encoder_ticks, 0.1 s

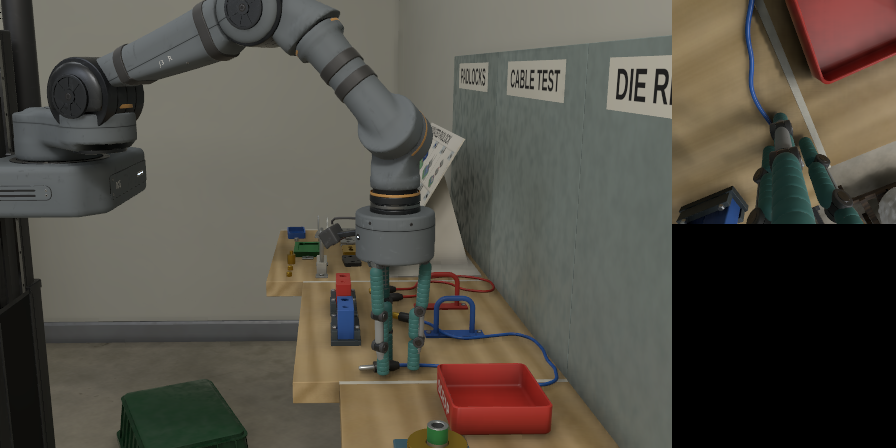R joints 48 -27 61 77 -12 48 -54, 586 -281 880, 1 0 -100, 34 -94 0, 34. Torso joints 838. Camera 514 -1176 1252, 0 98 -21, 100 0 0
2597,1742,2741,2926,1907,2598,1435,34,838

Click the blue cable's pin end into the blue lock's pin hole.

2597,1742,2749,2926,1910,2586,1437,34,838
